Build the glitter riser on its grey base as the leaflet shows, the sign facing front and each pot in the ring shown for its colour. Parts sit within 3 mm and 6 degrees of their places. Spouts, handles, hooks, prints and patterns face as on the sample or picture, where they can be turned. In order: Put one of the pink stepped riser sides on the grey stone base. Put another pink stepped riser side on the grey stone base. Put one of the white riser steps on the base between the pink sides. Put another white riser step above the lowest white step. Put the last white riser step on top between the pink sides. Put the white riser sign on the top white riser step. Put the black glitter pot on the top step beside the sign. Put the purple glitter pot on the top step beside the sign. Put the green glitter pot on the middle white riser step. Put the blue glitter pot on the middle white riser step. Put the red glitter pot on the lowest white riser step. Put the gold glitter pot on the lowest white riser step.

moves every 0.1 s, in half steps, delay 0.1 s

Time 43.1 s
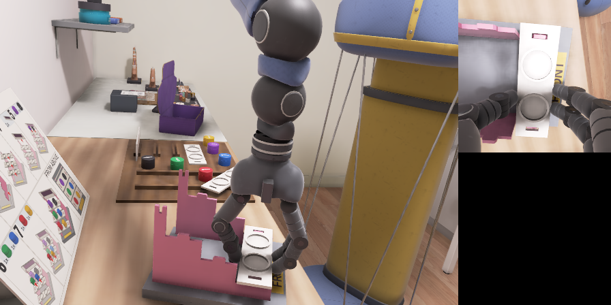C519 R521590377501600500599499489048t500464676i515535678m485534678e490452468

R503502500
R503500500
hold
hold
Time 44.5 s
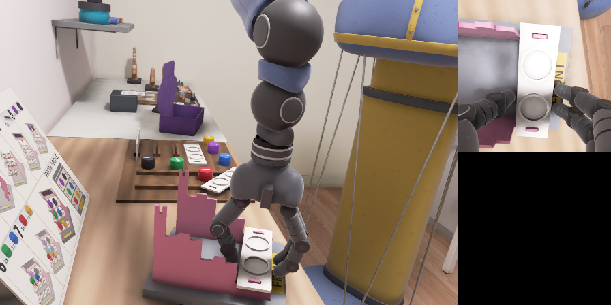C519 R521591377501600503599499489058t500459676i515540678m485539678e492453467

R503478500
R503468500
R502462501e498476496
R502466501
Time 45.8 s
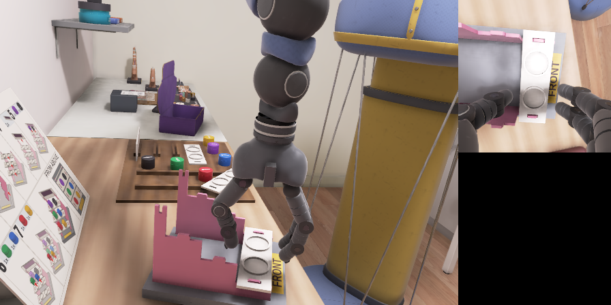C519 R521582377501600503599499489074t500451679i515548681m485548680e490447467

Rt500464497i500536497m500538497
Rt500480496i500523496
Rt500488496i500512497
hold
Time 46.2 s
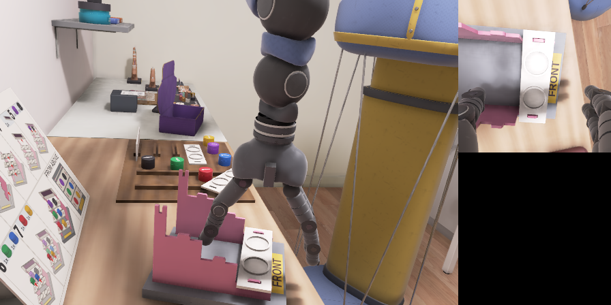C519 R521582377501600503599499489152t500411678i515589679m485589679e490447467

hold
R503480503t500508500i500492500m500492500
R502462504t500513500i500488500m500488500
R502438513500496500500
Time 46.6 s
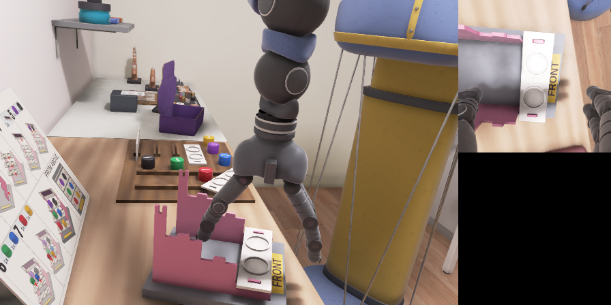C519 R521580378501600503599499489152t500411677i515586679m485586679e490446468

R502424528500490500500t500509499i500491499m500491499
R499424555500482500500t500507499i500490499m500490499
R497442580500474500500t500507500i500490500m500490500e449448551
R495468597501468498500t500507500i500489500m500489500
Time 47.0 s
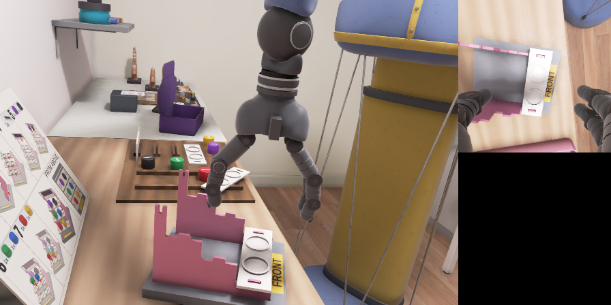C519 R520566386501600502600499498125t500424677i515572678m485572678e483437474

R494490601501466498500t500507500i500488500m500488500
R493506605503466500500t500507500i500489500m500489500
R496512605503466500500t500507500i500489500m500489500
R496514605501466498500t500508500i500488500m500488500
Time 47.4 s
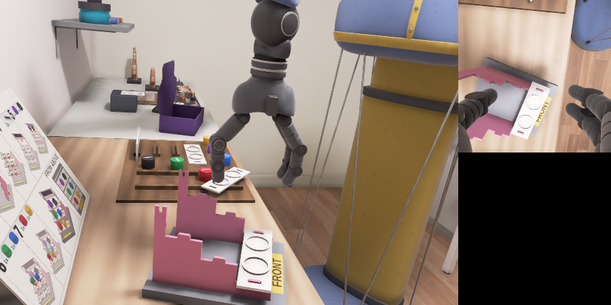C519 R518564408500600502597499523104t500432677i515559678m485559678e471430488

R494514607501466498500t500509500i500488499m500488499e460494566
R494512607501466498500t500509500i500488494m500488494e465492565
R496512605501466498500t500509500i500488488m500488488e466492566
R496510605501466498500t500509500i500487483m500487483
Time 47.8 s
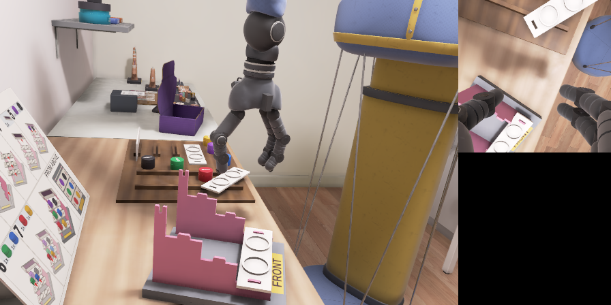C519 R517568430501600502588498547079t500442677i515544675m485544675e463428502

R496512605501466498500t500509499i500493490m500493490
R496512605503464500500t500512491i500497493m500497493
R496514605503466500500t500512487i500499498m500499498
R495516602501466498500t500512484e474500575
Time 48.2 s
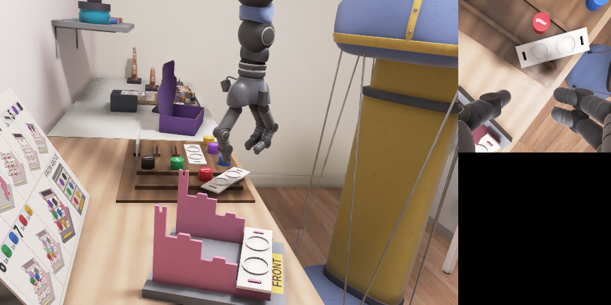C519 R515571453500600503573498568056t500455672i515534662m485534661e456427518

R495522602501466498500t500508494i500499499m500499499
R495534597500468500500t500503503i500496498m500496498e479538588
R497550585500474500500t500498504i500499500m500499500e483566589
R498564554500484500500t500501495e494568556
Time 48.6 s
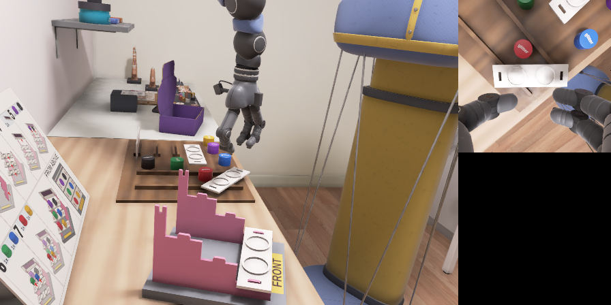C519 R514577474501600503555497584045t500465665i515532660m485532660e451430534

R500572521502492501500t500502496i500499500m500499500
R503558503t500501495i500501500m500501500
R504536498t500500498
R503514500
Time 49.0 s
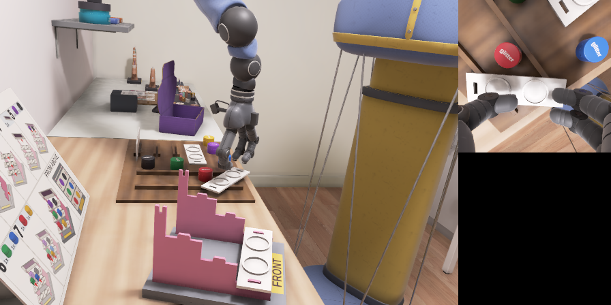C519 R513591479500600503550497587044t500465660i515532660m485532660e451443540

hold
hold
hold
hold
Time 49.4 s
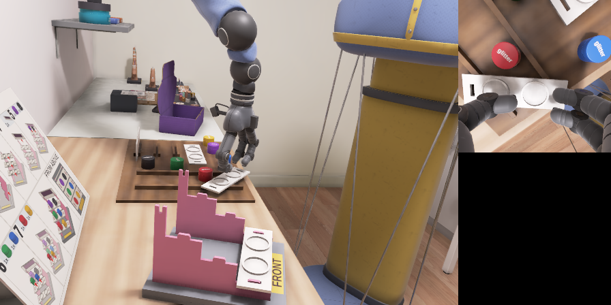C519 R513592479500600503550497587045t500465659i515533660m485533660e451444540

hold
R503498497
hold
hold
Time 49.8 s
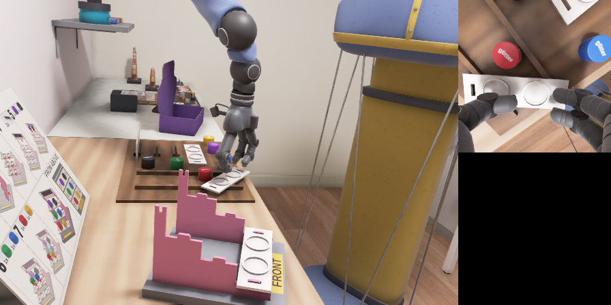C519 R513592479500600503550497587045t500465659i515533660m485533660e451444540

hold
R502510501
R500522503501502498500
R500526503
R502520501498500499500t500502500i500496500m500496500
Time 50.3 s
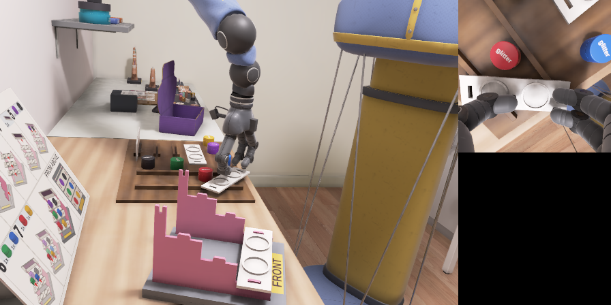C519 R513595479501600504551497586045t500465659i515533660m485533660e451446540

R503512500t500503500i500495500m500495500
Rt500505501i500495500m500495500
R503506503t500505501i500495500m500495500
Ri500501500m500501500
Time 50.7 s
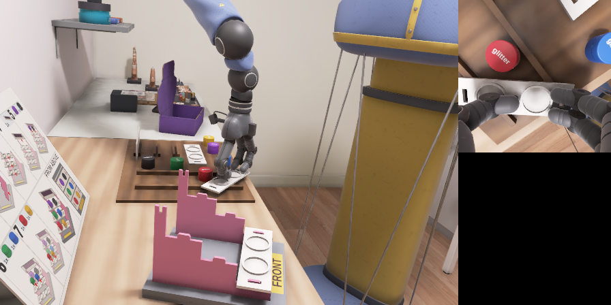C519 R513597479501600502551497586038t500469658i515530660m485529660e451448541

Rt500498501i500499500m500499500
Rt500501499i500496498m500497498
R502500501t500504498i500493497m500493497
R502488501t500507498i500491497m500492497
R501470498i500492497e497474497
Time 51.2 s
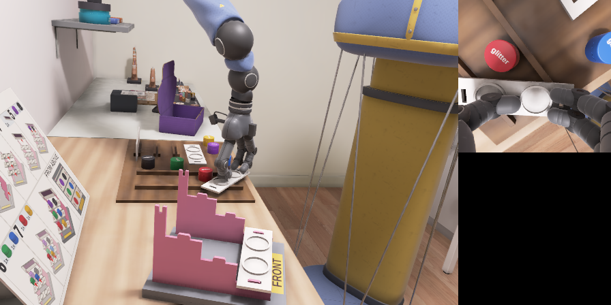C519 R513597479501600502550498586036t500470657i515529660m485528660e451448541

R502440491t500509497i500492497m500492497e494458500
R503418481502498501500i500492497m500493498e494450498
R502410459502494501500t500510496e497440479
R503412433500490500500e504440459
